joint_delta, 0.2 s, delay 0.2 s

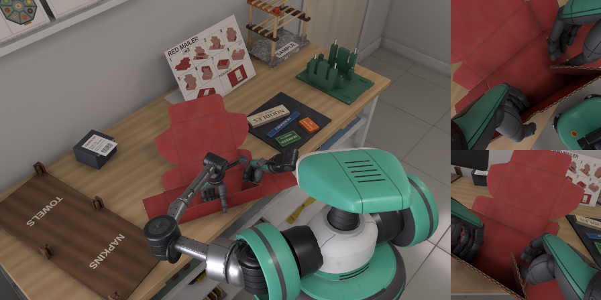R joints 45 32 -54 104 35 -62 62, 519 -7 30, -6 41 -91, 100 5 -4, 13, tips 22 33 124, 21 62 125, 4 61 125, -13 62 121, -28 64 109. L joints 75 40 -81 95 70 -84 54, 468 126 26, -53 0 -85, -85 1 53, 33, tips 15 -20 124, 21 -68 125, 4 -68 124, -12 -65 121, -28 -67 110. Torso joints 270. Base. Camera -444 531 1330, 64 -29 -71, -42 -91 0

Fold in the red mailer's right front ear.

R434588520583416590523502t492498500i500500500m500500500r500500500l500500500 L497496498491505498496501t500498500i500498500m500498501r500500500l500500500 B500500500
